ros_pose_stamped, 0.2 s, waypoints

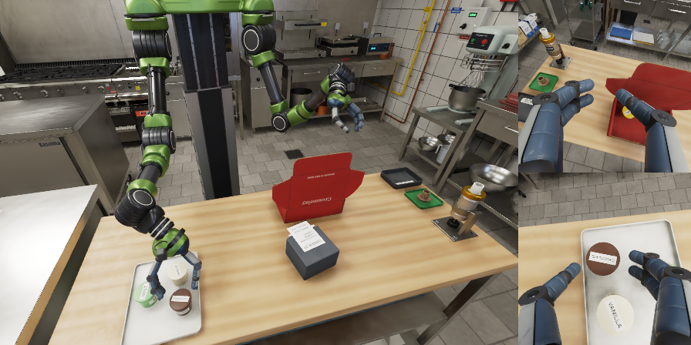R 801 -316 72, 57 -9 -82, -17 -99 0, 66, tips 0 -42 145, 12 41 147, -12 41 146. L 597 361 308, 82 1 -58, 0 -100 0, 30, tips 0 24 146, 12 -23 146, -12 -23 146. Base. Camera 1188 -241 672, -75 31 -58, 39 92 -1
right_pose: {position: {x: 0.8008, y: -0.3165, z: 0.0725}, orientation: {x: 0.950, y: -0.082, z: 0.299, w: 0.024}}
right_gripper: {position: 0.0661}
right_thumb: {thumb_x: 0.0000, thumb_y: -0.0422, thumb_z: 0.1454}
right_index: {index_x: 0.0115, index_y: 0.0411, index_z: 0.1467}
right_middle: {middle_x: -0.0115, middle_y: 0.0408, middle_z: 0.1464}
left_pose: {position: {x: 0.5973, y: 0.3609, z: 0.3082}, orientation: {x: -0.888, y: -0.001, z: -0.461, w: 0.003}}
left_gripper: {position: 0.0297}
left_thumb: {thumb_x: 0.0000, thumb_y: 0.0243, thumb_z: 0.1458}
left_index: {index_x: 0.0115, index_y: -0.0226, index_z: 0.1464}
left_middle: {middle_x: -0.0115, middle_y: -0.0226, middle_z: 0.1464}
base: {forward: 0.0000, left: 0.0000, turn_left: 0.000}

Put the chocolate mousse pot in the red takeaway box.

right_pose: {position: {x: 0.8114, y: -0.3177, z: 0.0450}, orientation: {x: 0.950, y: -0.082, z: 0.300, w: 0.024}}
right_gripper: {position: 0.0669}
right_index: {index_x: 0.0115, index_y: 0.0415, index_z: 0.1468}
right_middle: {middle_x: -0.0115, middle_y: 0.0410, middle_z: 0.1464}
left_pose: {position: {x: 0.5973, y: 0.3609, z: 0.3082}, orientation: {x: -0.888, y: -0.001, z: -0.460, w: 0.003}}
left_gripper: {position: 0.0300}
left_thumb: {thumb_x: 0.0000, thumb_y: 0.0246, thumb_z: 0.1458}
left_index: {index_x: 0.0115, index_y: -0.0229, index_z: 0.1470}
left_middle: {middle_x: -0.0115, middle_y: -0.0229, middle_z: 0.1470}
